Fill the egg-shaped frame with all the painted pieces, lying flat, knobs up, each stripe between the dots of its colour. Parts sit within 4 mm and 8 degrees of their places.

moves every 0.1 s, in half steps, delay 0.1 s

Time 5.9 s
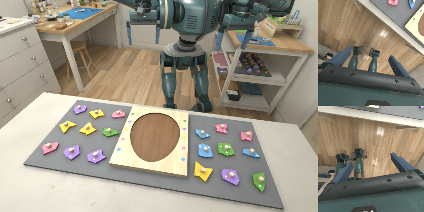C540 R484570442500600499402500481110e433526496 L578567425500600500402500480110e638530466

hold
B503498498
B509494492
B518487484
B527481475
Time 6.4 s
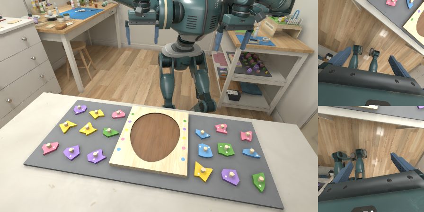C540 R482569440500600499402500482110e432526495 L575567422500600499402500481110e637530464

B536475468
B543470462
B548465458
B551462454
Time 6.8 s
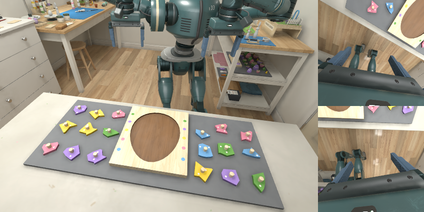C540 R465569431500600499400500492110e422526491 L556567404500600500400500491110e623530442

B552461452
B553461451
B552462453
B549464455
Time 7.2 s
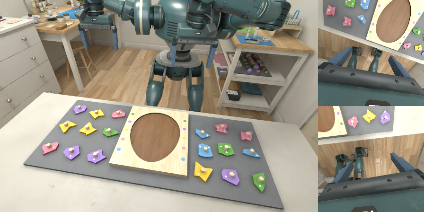C540 R442570421500600499400500504110e404526486 L529567383500600500400500503110e597530409

B545467459
B539472465
B532477472
B523483479
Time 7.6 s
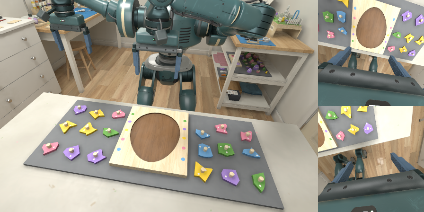C540 R416570414500600499401500517110e389526483 L497567365500600500401501516110e571530384

B515490486
hold
hold
hold
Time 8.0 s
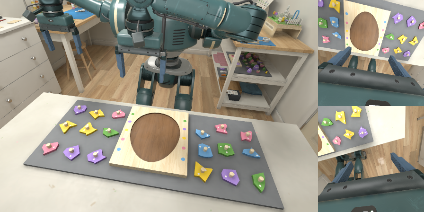C540 R410570413500600499402500520110e383526483 L489567361500600500402500519110e560530376

hold
hold
hold
hold
hold
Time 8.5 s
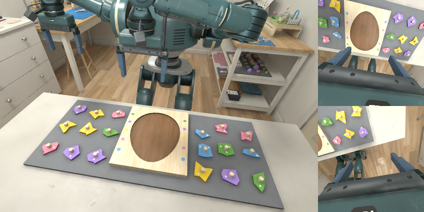C540 R410570413500600499402500520110e383526483 L490567361500600500402500519110e561530376

R498502500
R496504499498504498500
R492506498497506495500
R488510498498510491500e494520509
R487514495496512489500e494526511
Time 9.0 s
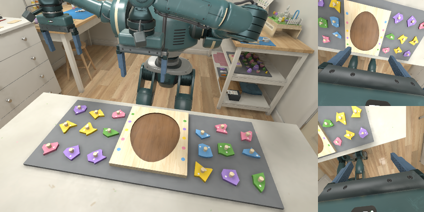C540 R409571413502600498403503523110e383528483 L490567361500600500402500519110e561530376

R487520493496514487500e492534511
R487526491495516485500e490544510
R488532489496516481500e490550508
R490536486496516481500e489560502
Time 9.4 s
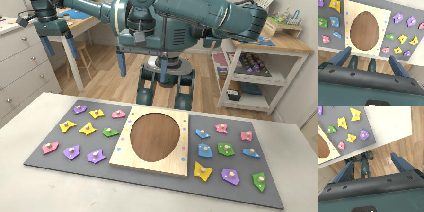C540 R406575411512599494407514533110e381535485 L490567361500600500402500519110e561530376

R496542479498516479500e489566494
R505546473498514477500e488566488
R513550466498512477500e494568480
R524552460498510477500e494568466
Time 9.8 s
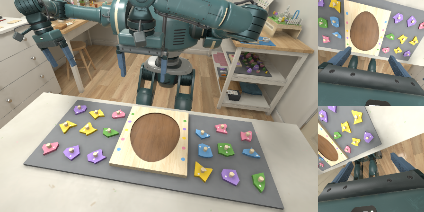C540 R406584407527596490414529542110e379548484 L490567361500600500402500519110e561530376

R535554454500506478500e499566455
R547550446502502480500e502560439
R556548442503498482500e505554430
R567544440505494487500e509546422
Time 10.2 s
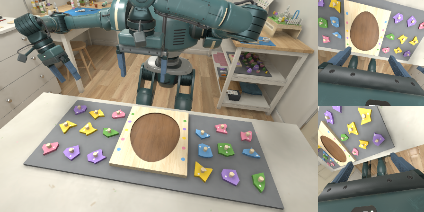C540 R412594398540591490420540545110e378562476 L490567361500600500402500519110e561530376

R575540439506492491500e515538413
R581534438505490497500e517522410
R583528441504486503500e522508406
R580524446503486507500e526496407
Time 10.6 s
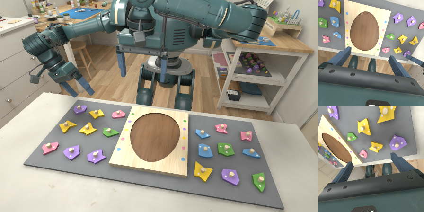C540 R427602385547588496421544543110e381570458 L490567361500600500402500519110e561530376

R577520452504486511500e530486408
R570516454503486515500e533478411
R561512459500486520500e534468419
R552510463498486522500e534460429
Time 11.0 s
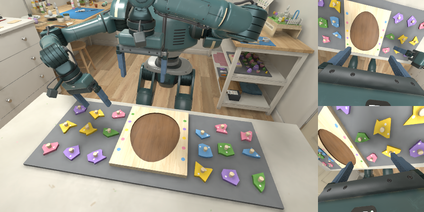C540 R445607373538592504413535534110e387567438 L490567361500600500402500519110e561530376

R541508467497488524500e538452432
R531504467497490526500e535454444
R522502472495492526500e536458450
R513500474495494524500e532456459
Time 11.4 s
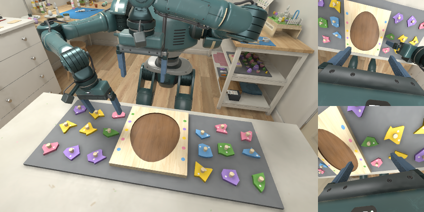C540 R453608366521598505405519526110e395558424 L490567361500600500402500519110e561531376

R507498477496494522500e531458467
R502496478494496519500e528462473
R501496484495498517500e522470480
R500496488495498513500e514476489
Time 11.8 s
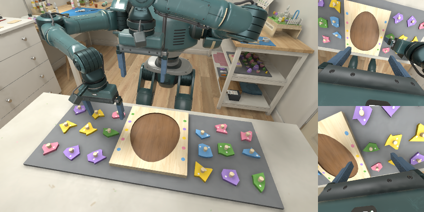C540 R455608361505600502403505522110e402550417 L490568361500600500402500519110e561530376

R500496492497498507500e510486492
R499500496e502494498
hold
hold
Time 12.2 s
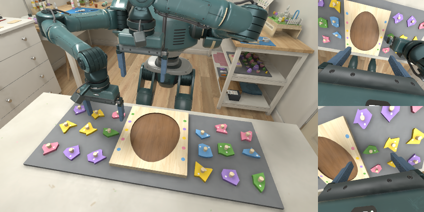C540 R454607360500600500402500521110e404546415 L490567361500600500402500519110e561530376

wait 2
R500504500500500502460 L516514499500482500460
R500508500500500502460 L535534499500462500460
R502514500502500502460 L562558498502444500460
R500520500502500500460 L580576497502436500460
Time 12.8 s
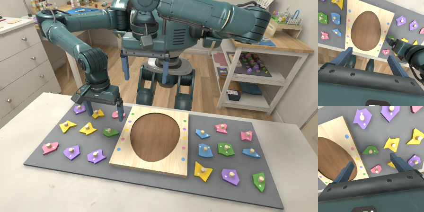C540 R454608360500600500402500521101e404547415 L493570361500600499400500506099e565532375

R500524500500500500460 L593588495500432500460
R500524502500500500460 L596592496500430500460
R502522502500500500460 L598592499500430500460
R500522500500500500460 L598592497502430500461
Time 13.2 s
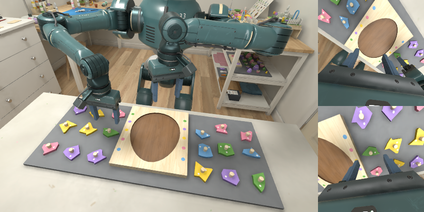C540 R455612360499600500402499521065e404549414 L511588360500600500408500460063e584540375

R500524500500500500468 L598592497502430500500
R500524500 L598590497500430498500
R502522500 L594588498500430498500
R500520500 L586582496500432500500e566526539
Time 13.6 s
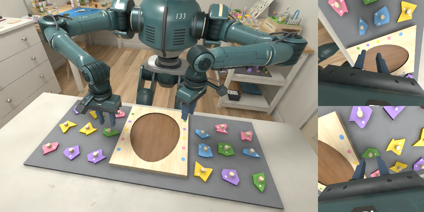C540 R455617360499600500402499521034e405551414 L529605360499600500435500424031e603550381

R500516500 L568564497500442500500
R500510500 L547542499500454500500
R500506500 L522522500500474498500
L508508500
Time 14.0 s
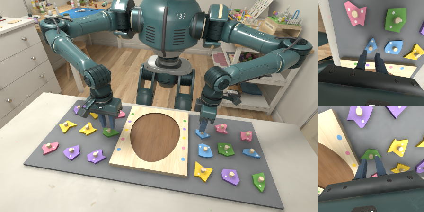C540 R455620360499600500402499521024e405553414 L545620360500600500474500403024e615554388

hold
hold
L500506500
L500512500
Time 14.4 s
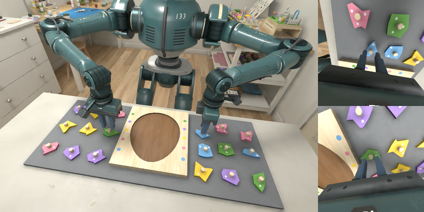C540 R455621360499600500402499521024e405553414 L547622360500600500482500402024e615555389

L500520500
L500522500
L500520500
L500516500
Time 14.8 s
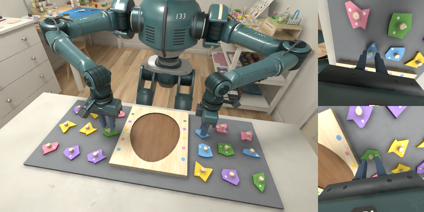C540 R455621360499600500402499521024e405553414 L547625360500600500481500402024e615556388

hold
hold
hold
L500500500500500502476
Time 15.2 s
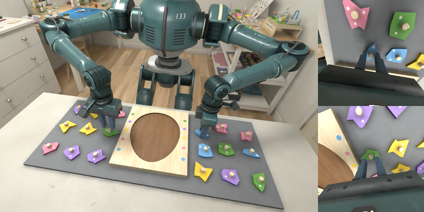C540 R455621360499600500402499521024e405553414 L547627360500600500481500402024e614557388

hold
L500500500
hold
hold
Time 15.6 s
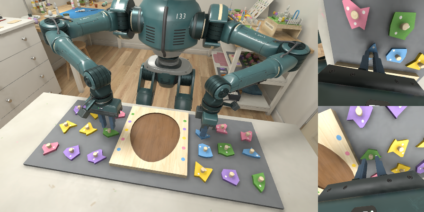C540 R455621360499600500402499521024e405553414 L547627360500600500481500402013e615557389

hold
L498484500
L498456500500504500500
L485440491500526498500
L464442477500562500500
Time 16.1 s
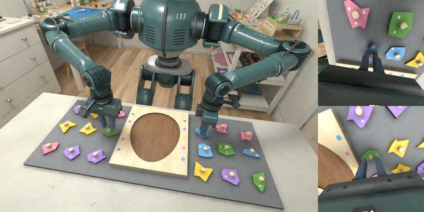C540 R455621360499600500402499521024e405553414 L547624360500600500480500402012e615556389

L439458460500594500500
L418476448500610500500
L405490441500616500500e402494449
L400498438498618502500e395496455
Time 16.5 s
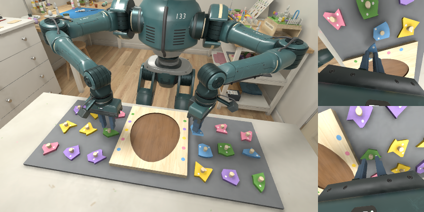C540 R455621360499600500402499521024e405553414 L536614352500600501429500429012e604553382

L402500438498620502500e393500465
L406504439498620502500e389504473
L418508448498610502500
L440514462498594502500
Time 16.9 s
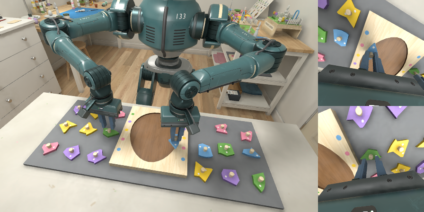C540 R455621360499600500402499521024e405553414 L518614341500600501400500496012e581553374

L466524477498564502500
L486534489500530500500
L496532497500508500500
L500518500
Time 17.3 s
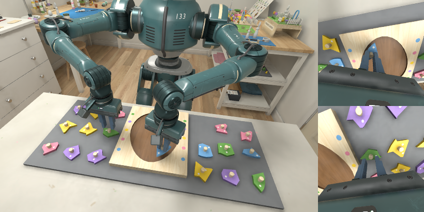C540 R455621360499600500402499521024e405553414 L507618334500600500414500552012e570556373

hold
hold
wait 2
R498506498 L502502500
R499514496 L504506501
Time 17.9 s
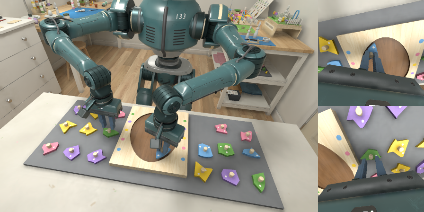C540 R455621360499600500402499521024e405553414 L507621334500600500415500552012e570557373

R498520498 L504512501
R500522500 L502514500
R500520500 L500512498
R500514500 L501508496
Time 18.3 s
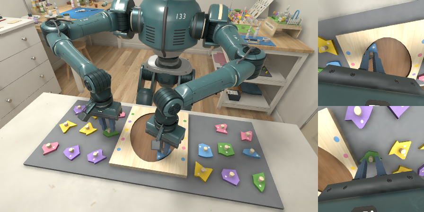C540 R454624359499600501402499521024e405555414 L507622334500600500415500552012e571558373

R500508500 L503506496
hold
hold
L500502498
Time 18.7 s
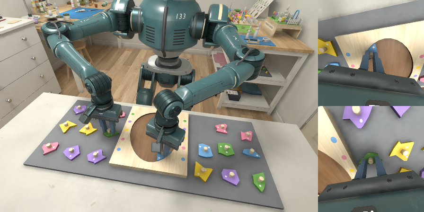C540 R454627359499600500402499521024e405556413 L507624334500600500415500552012e570558373

hold
hold
R500500500500500500476 L500502500500500500512
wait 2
L500498500
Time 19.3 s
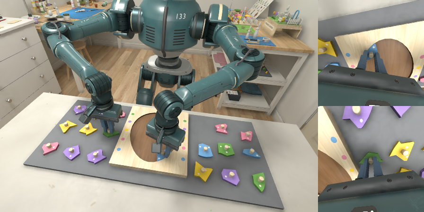C540 R454627359499600500402499521013e405556413 L508624333500600501415500552024e570559373

R500494500 L500494500
R500472500 L502476500
R504446501500496500500 L507460503500498500500
R517440509500484500500 L535454511500494500500
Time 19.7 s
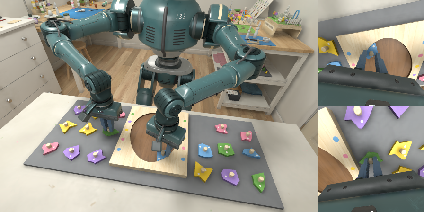C540 R454624359499600500402499521012e405555414 L508623333500600500415500552024e571558373

R535450519500472500500 L568462519500490500500
R552468528500462500500 L603474528500488500500
R563484534500458500500 L623488536500486500500
R568494540500458500500e524488482 L635496538500486500500
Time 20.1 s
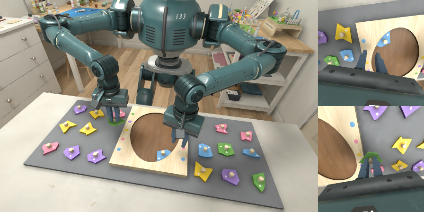C540 R462614364499600500400499500012e406550413 L524614338500600500411500546024e585553375

R572498540500458500500 L639500539500486498500
R572500540500458500500 L641500541502486498500e619494568
R570500540500458498500 L641502541502486500500e613494579
R568500540500458498500 L641508541502486500500e605500589
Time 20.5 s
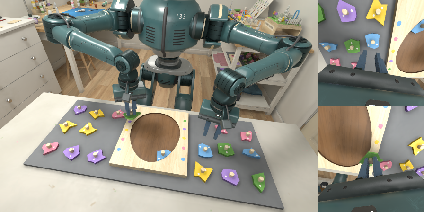C540 R477613372499600499405499470012e412548409 L552614347500600500407500536024e611553386

R564504537502458498500 L639518541500486498500e592504593
R550510526502464500500 L633526538500486498500
R533518519500472500500 L623530536500488500500
R517530509500484500500 L598530529502488500500
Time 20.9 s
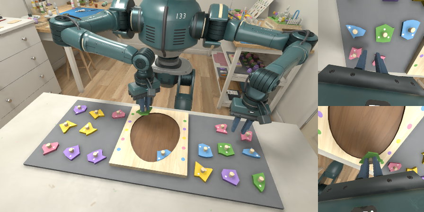C540 R489615379499600500417499445012e419549404 L580618355500600500404500527024e631553406

R506534503 L566522519500490498500
R498526500 L533514508
hold
L500500500
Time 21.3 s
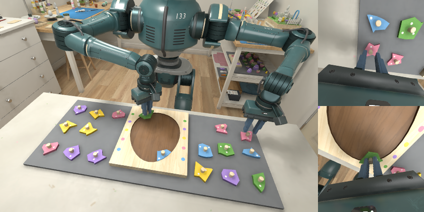C540 R490620380499600500420499441012e421552403 L592622359500600500402500521024e638554417

hold
hold
R500502498 L500506500
R500506498 L500514502
R502512498 L500520502
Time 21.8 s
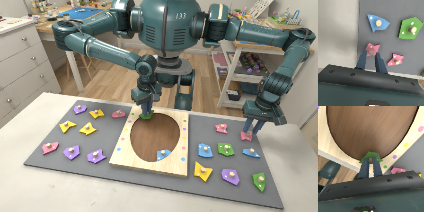C540 R490621379499600500419499441012e421552403 L592623359500600500402500522024e638554417

R502514500 L500522502
R500512502 L500518500
R497508504 L500514500
R497506504 L500508500
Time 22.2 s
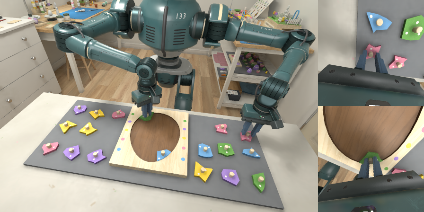C540 R490623379499600500419499441012e421553403 L592626359500600500402500522024e638555416

hold
R500502502
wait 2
R500502502500500500512 L500500500500500500476
hold
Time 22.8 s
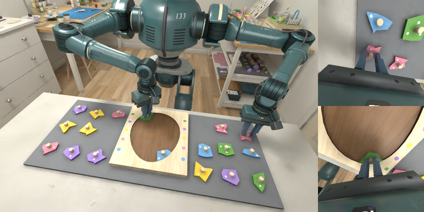C540 R490624380499600500419499441012e421554403 L592627359500600500402500522024e638555416

hold
hold
hold
hold
R498488498 L498484500
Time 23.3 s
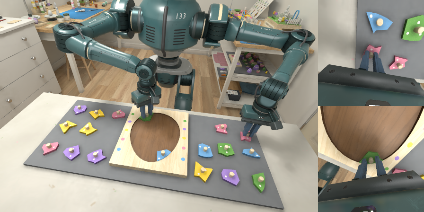C540 R490624380499600500419499441024e421554403 L592627359500600500402500522013e638555416

R498466498 L498458500
R492452490500508500500 L482442497
R478454475500520500500 L455442491
R463468458500528500500 L419458484502502500500
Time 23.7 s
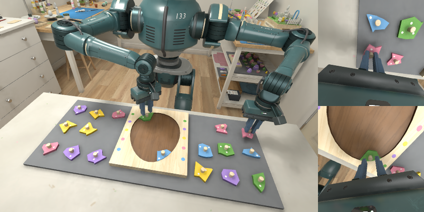C540 R490620380499600500419499441024e420551404 L592622359500600500402500521013e638554416

R452482444500532500500 L394476480e454492422
R447492437500534500500 L378492477500502500500e439494413
R443498434500536500500 L372498475e426496408
R441502434500536500500 L372500475500504500500e417498415
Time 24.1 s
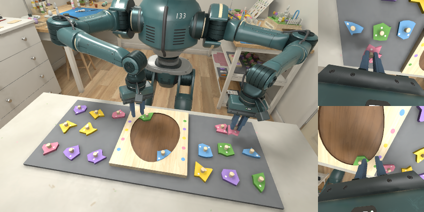C540 R482613370500600500409499459024e416549406 L574614355500600500403500522013e629552402

R442502432500534502500 L372500475e411498422
R444500432500534502500 L372500475500502502500e404500429
R444500432500534500500 L372500475500502502500
R443504434498534500500 L374500476
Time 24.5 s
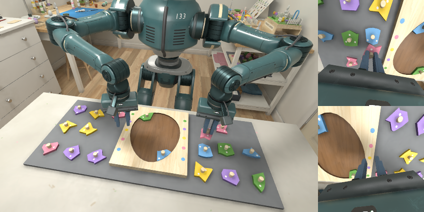C540 R468613355499600501401499486024e415550406 L544614349500600500403500524013e610552385

R443512434498534502500 L378502477500502500500
R445520434498534502500 L396506480
R445528436500536500500 L423514485498502502500
R453528446500532500500 L455524491498502502500
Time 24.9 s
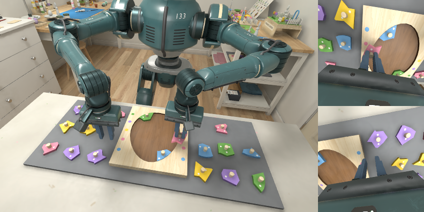C540 R456616341499600500401499511024e418552405 L520615345501600501403501525013e587553375

R467526461500526502500 L482534497
R482516476498518502500 L498532500
R492508490
hold
